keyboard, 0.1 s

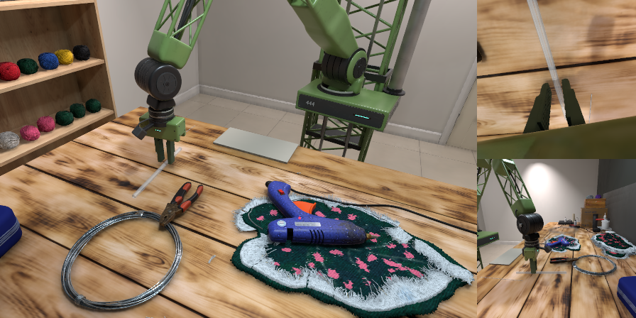R -185 481 736, 0 100 0, -95 0 30, 21. Base. Camera 490, 2 53 85, 100 -4 0

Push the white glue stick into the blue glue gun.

> f4
